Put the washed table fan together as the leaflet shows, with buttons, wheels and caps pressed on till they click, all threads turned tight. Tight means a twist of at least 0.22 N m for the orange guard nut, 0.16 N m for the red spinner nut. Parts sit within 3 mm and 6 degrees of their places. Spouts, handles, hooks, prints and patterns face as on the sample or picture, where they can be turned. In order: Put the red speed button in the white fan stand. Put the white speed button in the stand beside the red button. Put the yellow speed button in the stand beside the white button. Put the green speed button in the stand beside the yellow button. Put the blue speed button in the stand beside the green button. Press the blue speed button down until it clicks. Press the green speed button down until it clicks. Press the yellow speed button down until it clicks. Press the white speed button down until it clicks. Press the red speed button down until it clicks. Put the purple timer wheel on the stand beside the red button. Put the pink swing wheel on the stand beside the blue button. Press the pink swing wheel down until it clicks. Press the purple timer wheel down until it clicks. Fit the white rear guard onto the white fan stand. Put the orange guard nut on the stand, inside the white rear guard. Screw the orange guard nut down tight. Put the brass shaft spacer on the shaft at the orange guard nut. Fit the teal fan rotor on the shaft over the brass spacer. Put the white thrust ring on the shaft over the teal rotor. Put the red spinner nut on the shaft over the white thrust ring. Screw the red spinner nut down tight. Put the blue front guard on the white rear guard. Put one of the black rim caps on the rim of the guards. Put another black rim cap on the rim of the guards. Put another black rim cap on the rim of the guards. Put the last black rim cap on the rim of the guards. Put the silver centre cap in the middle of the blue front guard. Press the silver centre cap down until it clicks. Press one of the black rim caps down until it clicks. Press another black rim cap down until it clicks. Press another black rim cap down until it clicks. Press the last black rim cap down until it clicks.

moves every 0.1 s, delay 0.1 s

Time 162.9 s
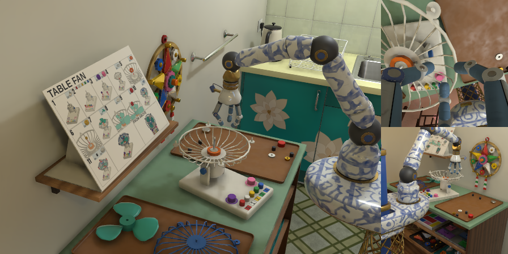C528 R549687618501600500596499528035t500474646i522513645m478512646e618602584

R553506528499491497500t500502499i497499499m503498499
R555508525499490496500t500508497i490494496m510494496
R556511522499490495500t500501500i499499500m501499500
R555515519498490495500t500505499i494496498m506496498
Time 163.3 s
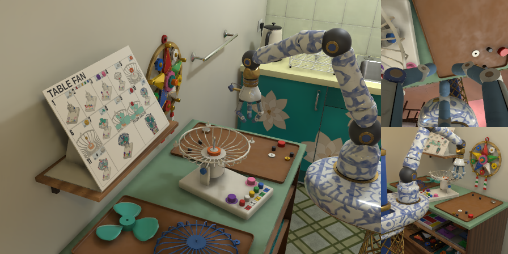C528 R572690630506600498591496541023t500479644i516510644m484509644e628596588

R555520516498489495500t500495503i507504503m493504503
R553524514498489496500t500496502
R550528511498490496500
R547533509498490496500
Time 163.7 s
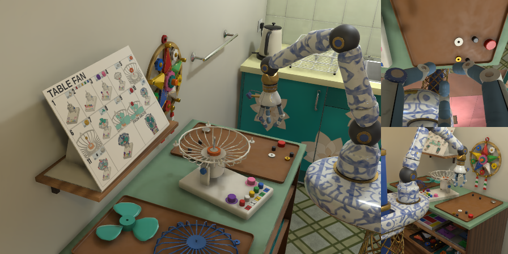C528 R595700638512599497583492555033t500475646i521512646m479512646e635594590

R542540506497490496500
R537545504497491496500
R530548502498493497500
R522546500499494498500
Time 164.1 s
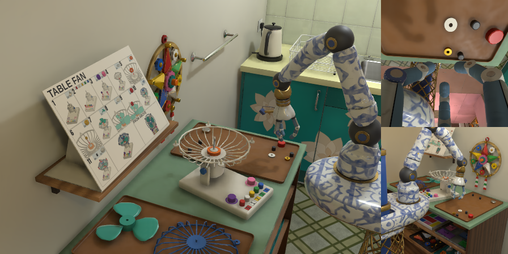C528 R613718641518598495574490567036t500474647i523513646m478513647e633596596

R514537499500496498500
R508525499500498499500
R504513499500499500500
hold
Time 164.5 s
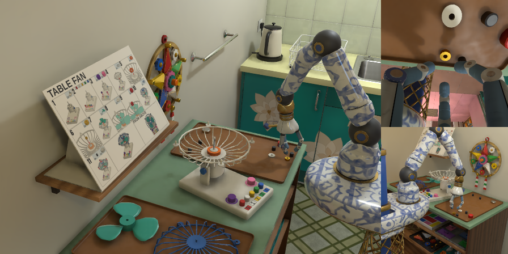C528 R618732641520598495570490570036t500474647i523513646m478513647e626602604

hold
hold
R500507500
R501514500
R503517499
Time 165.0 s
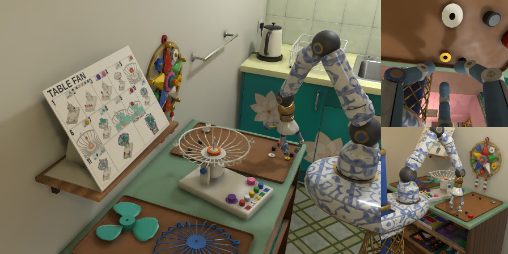C528 R619734640520598495570490571036t500474647i523513646m478513647e625603605

R503517499
R503515499
R503512499
R502506500
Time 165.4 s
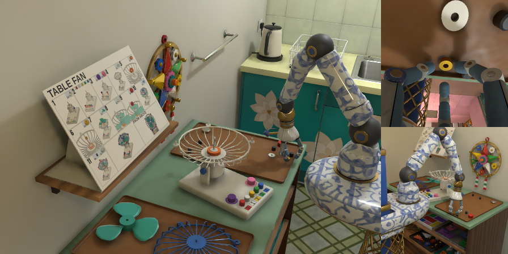C528 R620741640520598495570489570036t500474647i523513646m478513647e622607609

R501502500
hold
hold
Rt500505500i496497500m505497500
Rt500510500i491495500m510495500
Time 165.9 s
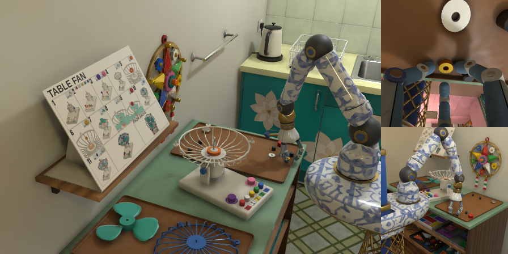C528 R620742640519598495570490571035t500475646i523513646m478513647e621608610

Rt500502500i497498499m503498499
Rt500504498i494496497m506496497
Ri495497497m506497496
Rt500505499i494496498m507497498
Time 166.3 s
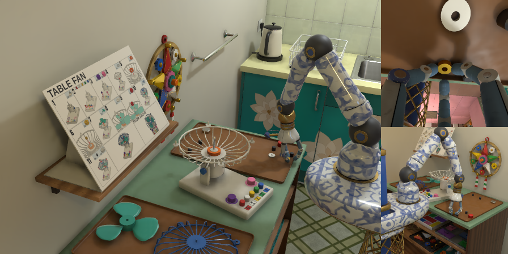C528 R620742640520598495570490570024t500480645i517510645m483509646e621608610

Rm506497498
Rt500505499i495495498m506497498
Rt500506498i494494497m507496497
R499495501t500506497i493493496m508495496
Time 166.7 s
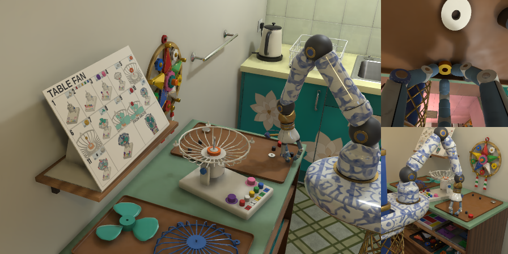C528 R620742640520598495570490570021t500482646i516511646m485509645e621608610

R498486501
R493474499t500507497i492492495m506497497e513485486
R487463495t500504499i495493498m500500501
R478457490t500503499i497494498m498502502
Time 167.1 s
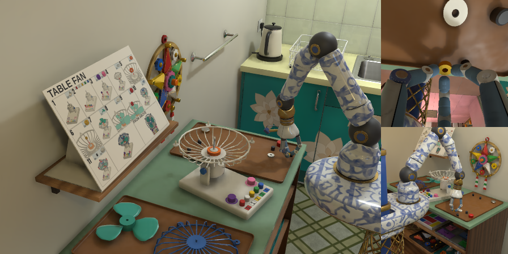C528 R618734640520598495570490570014t500482645i516511645m492504642e624605607

R468454484t500504498i496493497m499501501
R461453480t500506498i494493497m501500500
R458455478t500507497i492493496m502499498
R455457476t500508497i491492496m503498498
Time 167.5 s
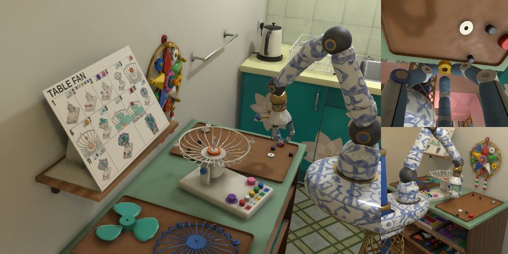C528 R605715632520598496570489571016t500482646i516510646m491505643e631597594

R454459475i491492495
R452461474
R452463474i492491495
R450465473
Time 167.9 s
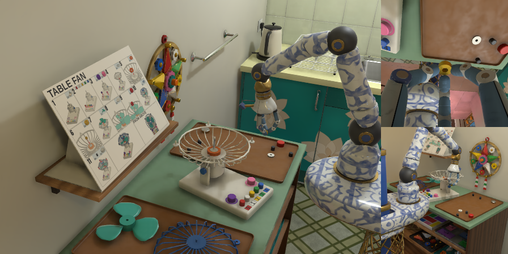C528 R586697621520598495570489571013t500482646i515511646m494504641e632595587

R449467472
R448470472
R447472471
R446476470
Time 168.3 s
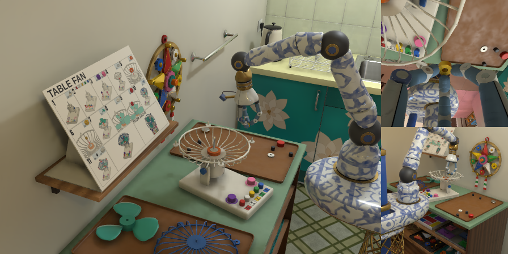C528 R564683609520598495570489571013t500482646i515510646m494504641e625597584

R445480469i493490495
R447490470
R450503472
R463515480
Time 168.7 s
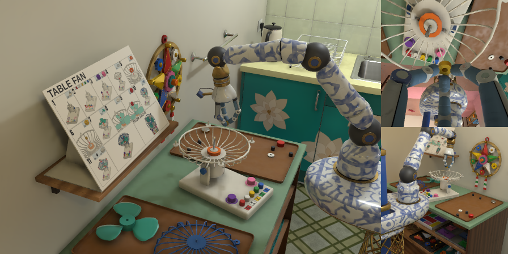C528 R542677596520598495570489571013t500482646i516510646m494504641e611607581

R481521490
R494518497
R499509499
Rt500505498i497492497m497502502
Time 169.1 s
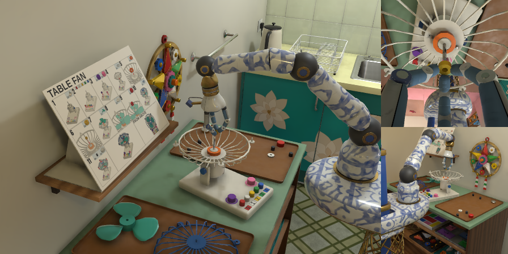C528 R535684592520598495570489571013t500482646i516510646m494504641e602615580

Rt500503499i499495499m494503503
hold
R500501501500500502500t500503499
R500506501499500503500i496496498
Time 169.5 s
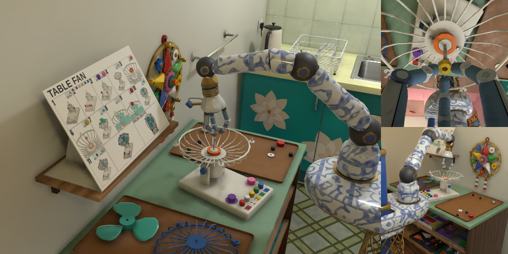C528 R535684592520598495570490571018t500482646i518509647m489506644e602615580

R500508501499500503500
R500509501499500502500
R500507500
hold
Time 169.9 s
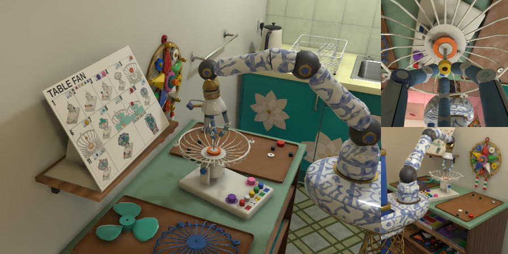C528 R535688592516598493570493571019t500482646i518509647m488506644e603614580

hold
hold
R500507500
R500516500
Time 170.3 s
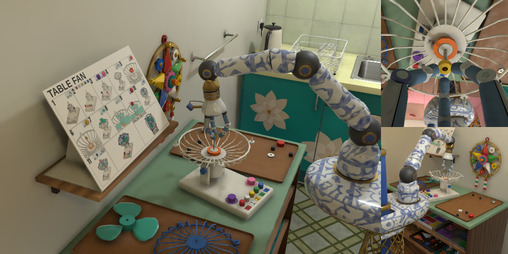C528 R535688592516598493570493571019t500482646i518509647m488506644e603614580

R500522500i495496497
R500523500
R500520500
R500515500
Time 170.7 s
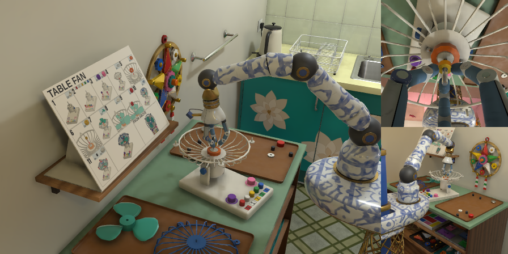C528 R535697592516598493570493571019t500482646i517510646m488506644e602615580

R500508500
hold
hold
hold
Rt500501499i498498499
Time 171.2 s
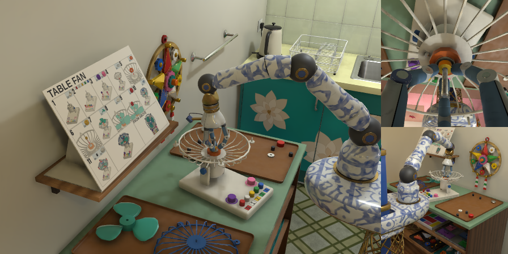C528 R535701592516598493570493571019t500482646i517510646m488506644e601616580

Rt500501500i499500500
Rt500499500i501500500m499501500
Rt500498500i502500500m498501500
Rt500497500i502501500m497502500
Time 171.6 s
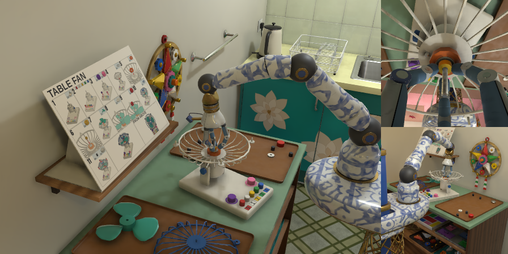C528 R535701592516598493570493571021t500480647i518511646m488507644e601616580

Rt500497500i503501500m497502500
Rt500492500i507504500m491506501
Rt500487500i512507500m485508502
Rt500483500i515509500m482510502
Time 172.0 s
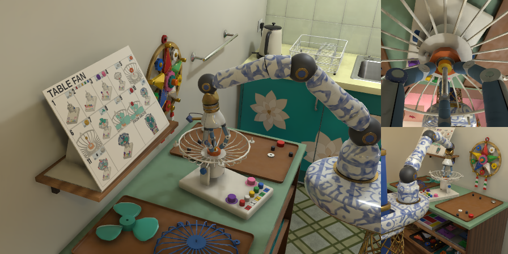C528 R535700592516598493570493571033t500474647i523513646m482511645e601616580

Rt500485500i514508500m483509501
Ri508505500m489507501
Ri504502500
hold
